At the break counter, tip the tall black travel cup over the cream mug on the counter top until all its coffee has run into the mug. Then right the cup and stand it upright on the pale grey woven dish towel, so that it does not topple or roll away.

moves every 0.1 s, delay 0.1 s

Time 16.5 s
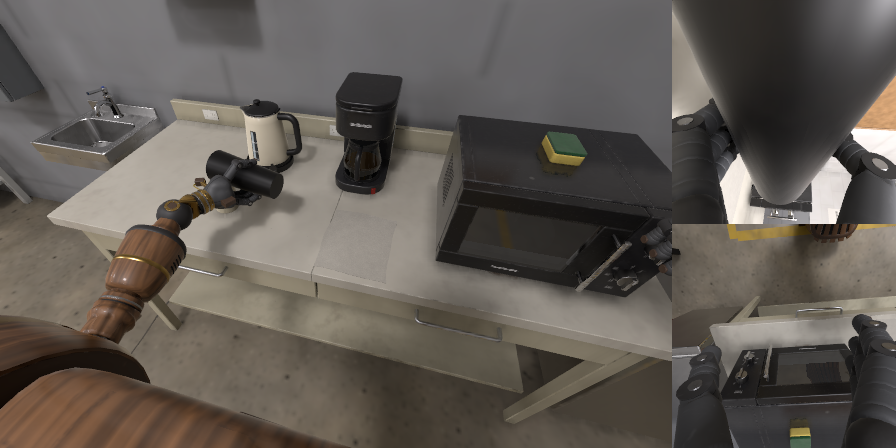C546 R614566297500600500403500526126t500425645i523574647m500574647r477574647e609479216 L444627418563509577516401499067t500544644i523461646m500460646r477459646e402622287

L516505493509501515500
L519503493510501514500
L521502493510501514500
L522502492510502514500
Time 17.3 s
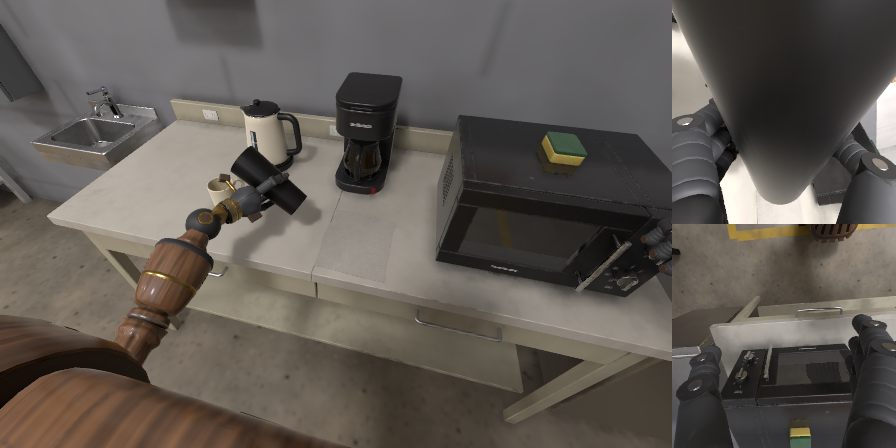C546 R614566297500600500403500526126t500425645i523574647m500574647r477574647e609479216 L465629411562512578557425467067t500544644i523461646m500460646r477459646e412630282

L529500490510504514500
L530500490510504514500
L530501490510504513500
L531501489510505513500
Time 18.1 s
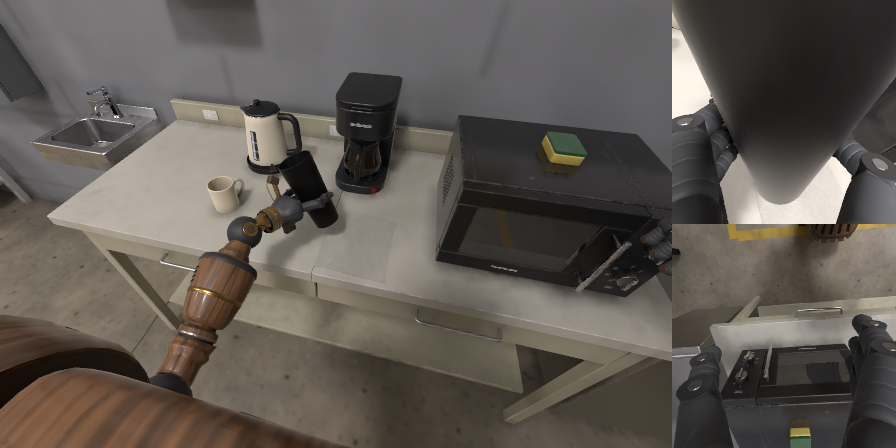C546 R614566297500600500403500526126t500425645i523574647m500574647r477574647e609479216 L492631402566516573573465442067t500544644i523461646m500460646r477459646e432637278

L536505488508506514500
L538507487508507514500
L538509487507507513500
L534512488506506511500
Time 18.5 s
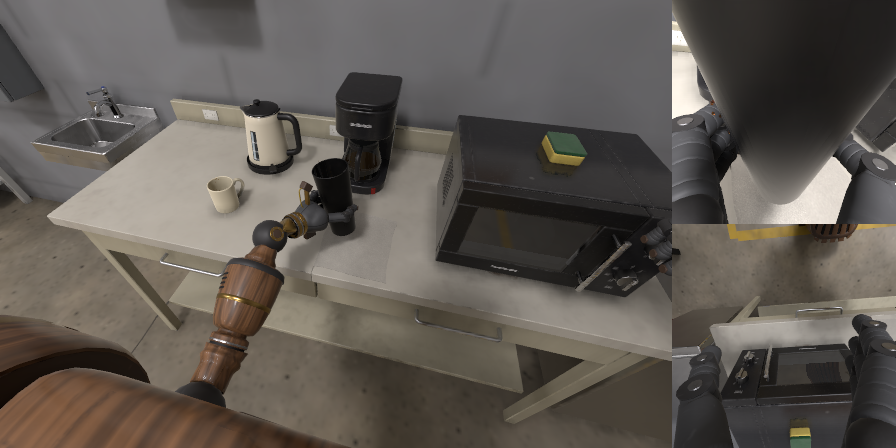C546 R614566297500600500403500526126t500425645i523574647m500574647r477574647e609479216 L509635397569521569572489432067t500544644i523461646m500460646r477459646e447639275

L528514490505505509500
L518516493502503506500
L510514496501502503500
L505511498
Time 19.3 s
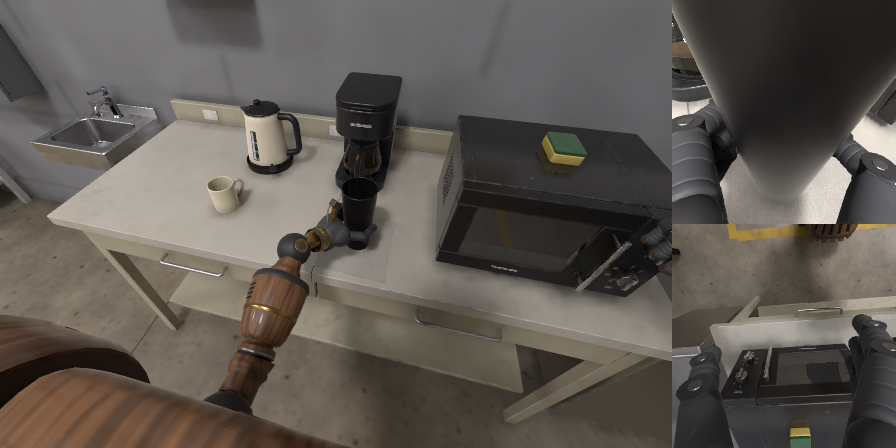C546 R614566297500600500403500526126t500425645i523574647m500574647r477574647e609479216 L518645393570525567569500427067t500544644i523461646m500460646r477459646e455639272

L500500500
hold
hold
hold
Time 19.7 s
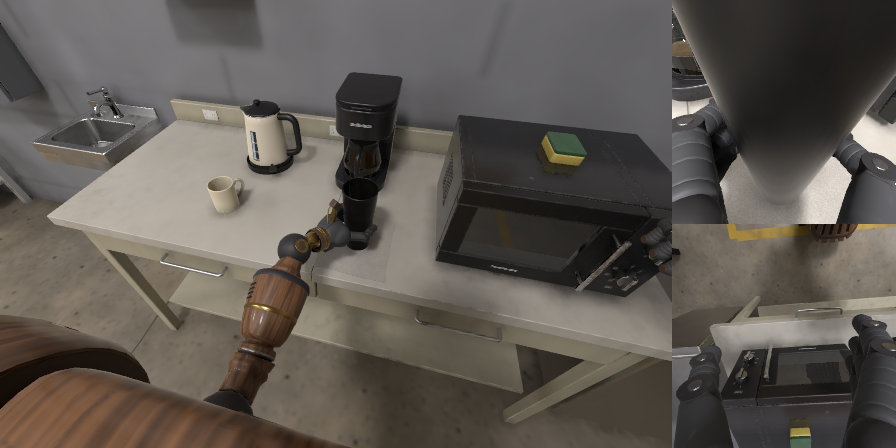C546 R614566297500600500403500526126t500425645i523574647m500574647r477574647e609479216 L518645393570525567569500427067t500544644i523461646m500460646r477459646e455639272

hold
Lt500470494i500518497m500518497r500519497
Lt500488499i500507499m500507499r500507499
Lt500501500i500499500m500499500r500499500
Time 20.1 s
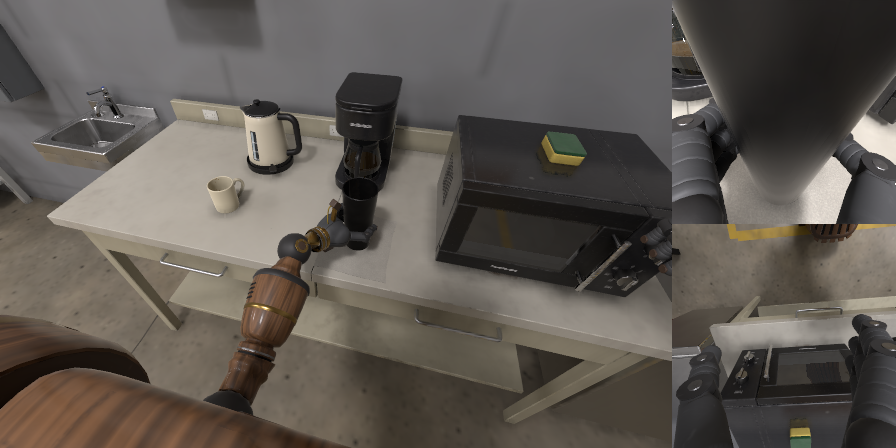C546 R614566297500600500403500526126t500425645i523574647m500574647r477574647e609479216 L518645393570525567569500427068t500544644i523460646m500459646r477459646e455639272

Lt500502500i500498500m500498500r500498500
Lt500503500i500497500m500497500r500497500
Lt500503500i500497500m500496500r500496500
Lt500510500i500487500m500489500r500489500
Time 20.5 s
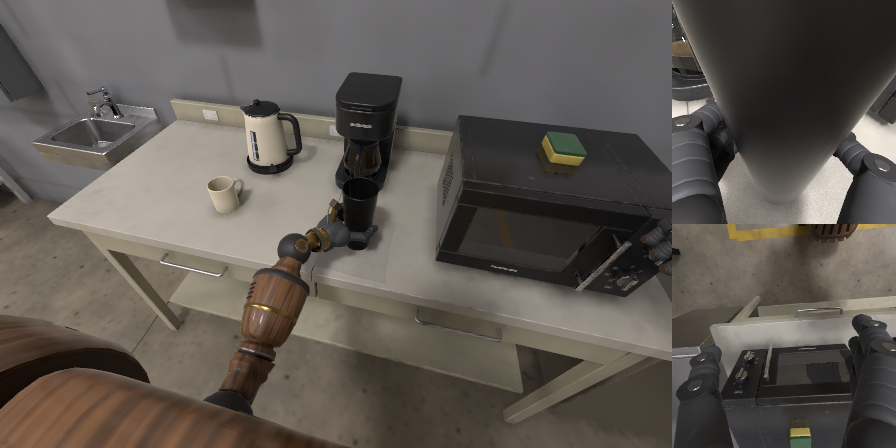C546 R614566297500600500403500526126t500425645i523574647m500574647r477574647e609479216 L518645393570525566569500427074t500548644i523457646m500456646r477456646e455639272

Lt500512500m500489500
Lt500508501m500492500r500492500
Lt500503501
hold
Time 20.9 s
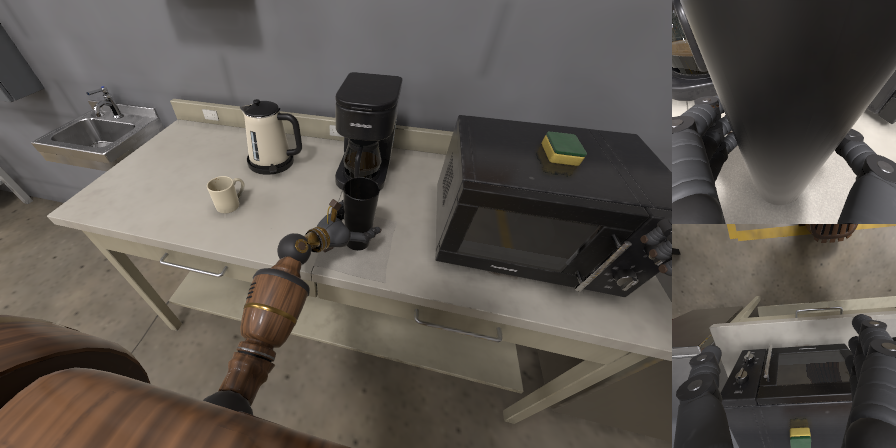C546 R614566297500600500403500526126t500425645i523574647m500574647r477574647e609479216 L518645393570525567569500427094t500557645i523446647m500446646r477446647e455639272

hold
hold
hold
L499500499t500501500i500498500m500498500r500498500
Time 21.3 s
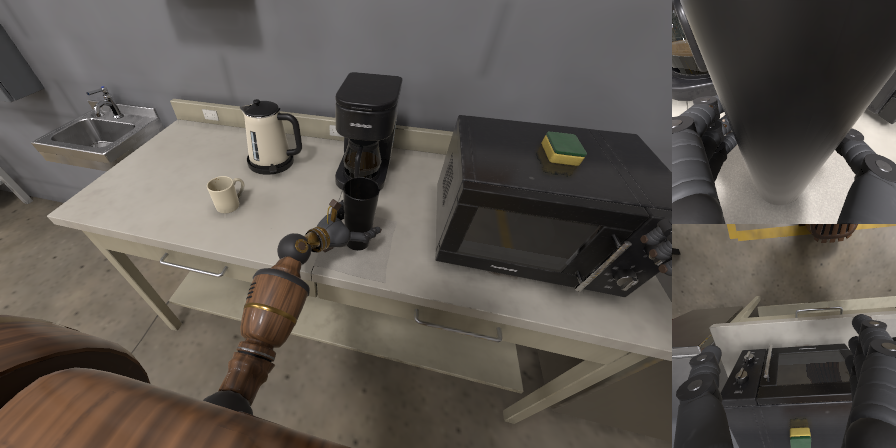C546 R614566297500600500403500526126t500425645i523574647m500574647r477574647e609479216 L518645393570525567569500427093t500557645i523445647m500446646r477446647e455639272

L494499494t500502500i500497500m500497500r500497500
L488497488i500498500m500498500r500498500
L482495482t500505500i500496500m500495500r500496500
L477493477t500503500i500498500m500497500r500498500
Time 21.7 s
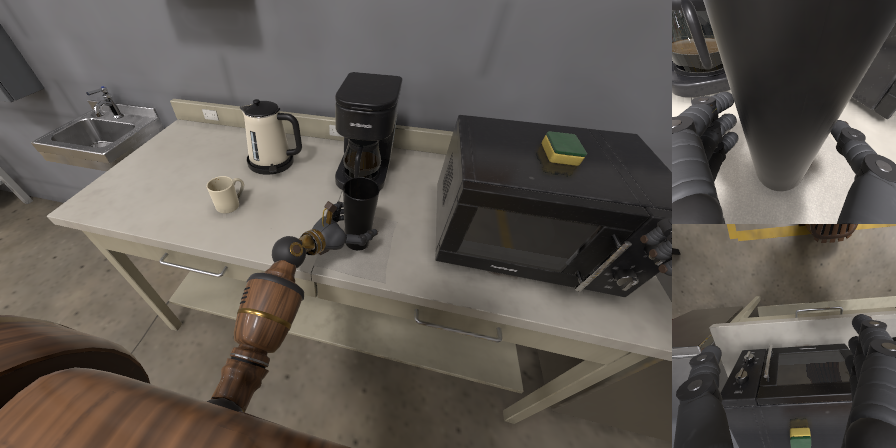C546 R614566297500600500403500526126t500425645i523574647m500574647r477574647e609479216 L513644388570525567569500427098t500558645i523443647m500443647r477443647e451641267

L472491474t500506500i500494500m500494500r500494500
L470489472t500502500i500498500m500498500r500498500
L473487474t500507500i500493500m500494500r500493500
L477487478i500495500
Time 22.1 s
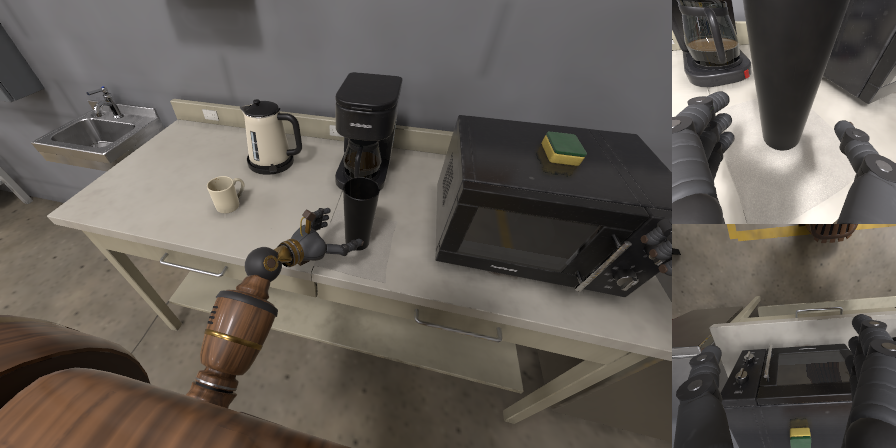C546 R614566297500600500403500526126t500425645i523574647m500574647r477574647e609479216 L501639377570526567569500427107t500563645i523438647m500438647r477438647e437642258

L483488483
R500500500 L488490488
L494494494
L498499498
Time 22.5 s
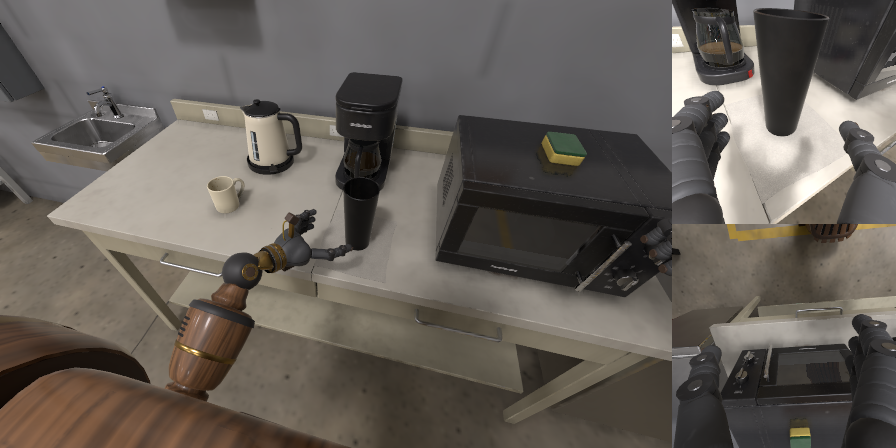C546 R614566297500600500403500526126t500425645i523574647m500574647r477574647e609479216 L495635371570525567569500427115t500568645i523434647m500435647r477434647e428642254

hold
hold
hold
hold
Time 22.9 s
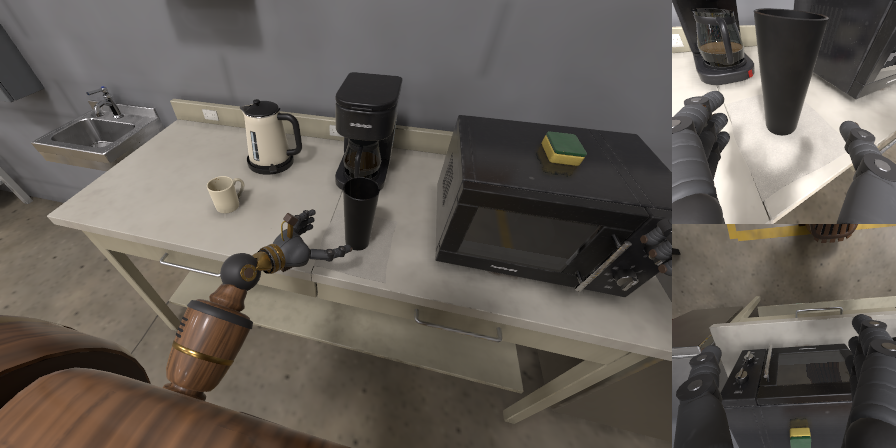C546 R614566297500600500403500526126t500425645i523574647m500574647r477574647e609479216 L495635371570525567569500427116t500568645i523434647m500435647r477434647e428642254

hold
hold
hold
hold
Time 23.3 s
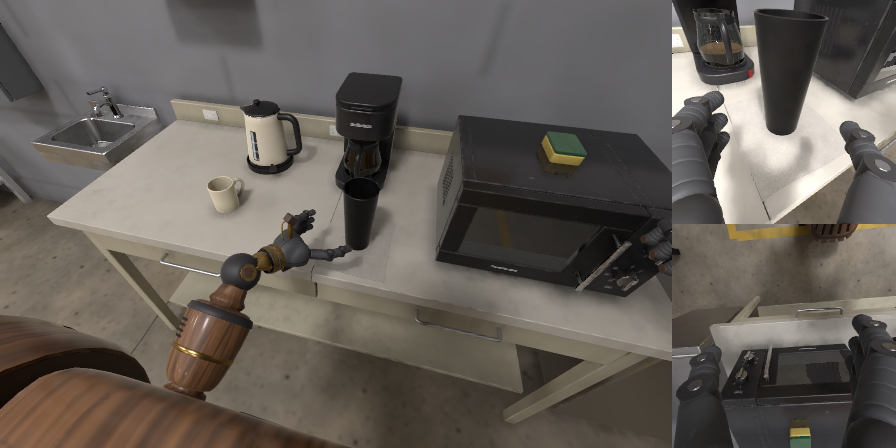C546 R614566297500600500403500526126t500425645i523574647m500574647r477574647e609479216 L495635371570525567569500427116t500568645i523434647m500435647r477434647e428642254

hold
hold
hold
hold
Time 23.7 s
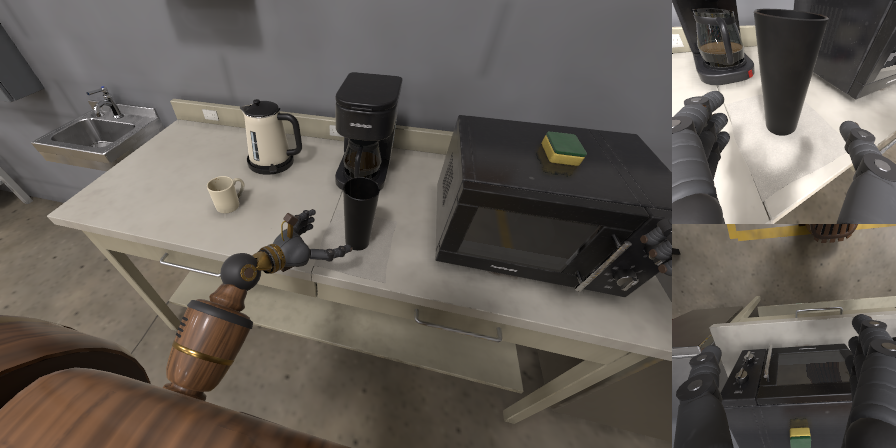C546 R614566297500600500403500526126t500425645i523574647m500574647r477574647e609479216 L495635371570525567569500427116t500568645i523434647m500435647r477434647e428642254

hold
hold
hold
hold
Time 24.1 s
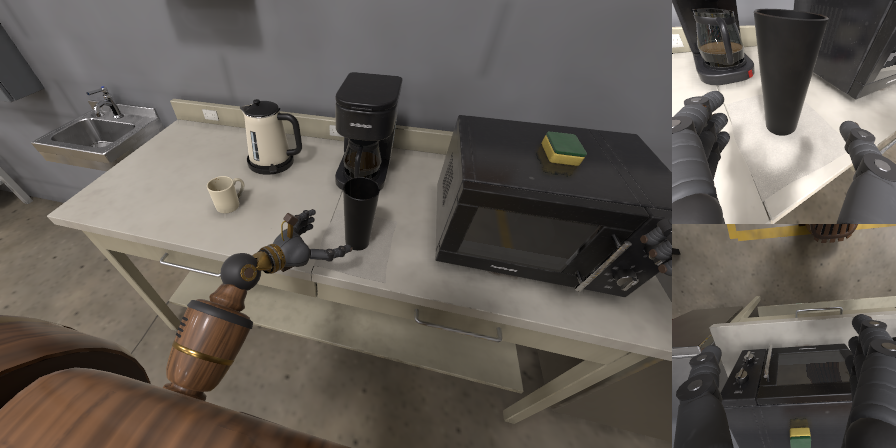C546 R614566297500600500403500526126t500425645i523574647m500574647r477574647e609479216 L495635371570525567569500427116t500568645i523434647m500435647r477434647e428642254

done
